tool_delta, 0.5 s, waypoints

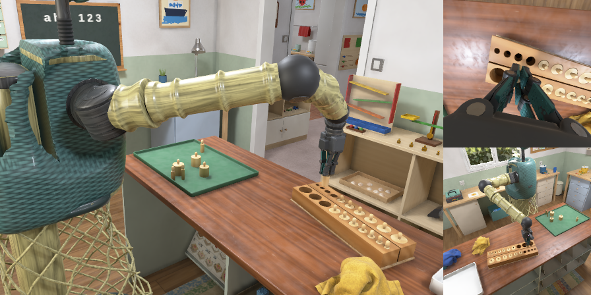R 425 569 1278, -1 100 0, 42 0 -91, 5. Base. Camera 727, 1 36 93, 100 -3 0

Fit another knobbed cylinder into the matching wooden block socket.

R522534524501501500495 B500500500
